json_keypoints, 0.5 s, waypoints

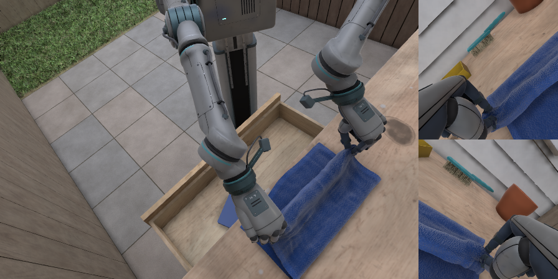R 808 -62 227, 19 6 -98, 90 39 20, 0, tips 16 45 120, 16 60 122, 7 33 70, -8 29 64, -17 31 56. L 647 172 229, 1 1 -100, -87 -49 -1, 0, tips 16 -43 120, 19 -58 122, 7 -33 70, -7 -29 64, -17 -31 56. Camera 938 -114 799, -57 -8 -82, 12 98 -17
{"right": {"points": [785.6, -69.5, 345.1, 799.2, -65.7, 225.5, 817.2, -57.9, 229.4], "thumb": [15.6, 44.6, 120.5], "index": [16.3, 59.6, 121.8], "middle": [6.8, 32.7, 69.9], "ring": [-7.8, 28.8, 64.3], "little": [-16.7, 31.0, 56.3]}, "left": {"points": [645.8, 171.0, 348.8, 638.3, 167.1, 228.7, 655.7, 176.9, 228.9], "thumb": [16.1, -43.1, 120.0], "index": [19.0, -57.8, 121.6], "middle": [6.5, -32.6, 70.5], "ring": [-7.5, -29.1, 64.1], "little": [-16.8, -31.0, 56.4]}}

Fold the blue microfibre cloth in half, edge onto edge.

{"right": {"points": [781.9, -75.9, 338.1, 781.1, -78.5, 217.7, 799.5, -70.7, 219.1], "thumb": [17.6, 62.6, 111.3], "index": [20.1, 37.3, 113.7], "middle": [6.8, 32.4, 69.3], "ring": [-8.1, 29.1, 63.0], "little": [-16.6, 31.1, 57.8]}, "left": {"points": [629.1, 158.4, 339.1, 621.2, 154.1, 219.0, 639.0, 164.2, 219.3], "thumb": [17.5, -60.4, 111.8], "index": [19.9, -37.4, 113.4], "middle": [6.5, -32.5, 70.3], "ring": [-7.9, -28.6, 63.6], "little": [-16.8, -31.1, 57.5]}}
